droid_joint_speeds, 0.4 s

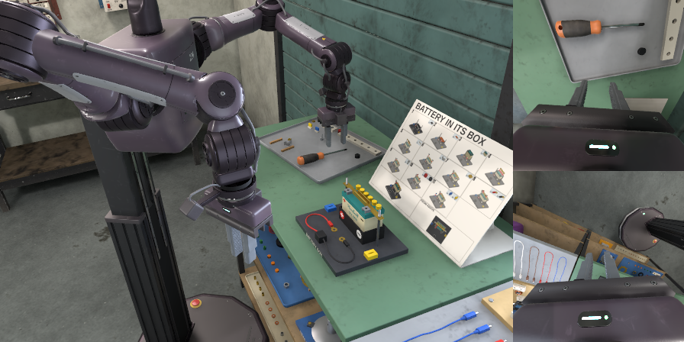R joints 5 131 -14 121 -61 32 62, 355 -430 294, 0 1 -100, -87 50 1, 21. L joints 100 54 -117 96 -70 4 67, 488 302 123, 0 0 -100, 90 44 0, 41. Torso joints 840. Base. Camera 531 -984 814, -21 83 -52, 98 19 -8

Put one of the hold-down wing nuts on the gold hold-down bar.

[0.00, 0.00, 0.00, -0.01, 0.00, 0.00, 0.00, 0.81, -0.11, 0.50, 0.00, -0.12, 0.05, -0.07, 0.47, 0.63, -0.001, 0.000, 0.000, 0.000]
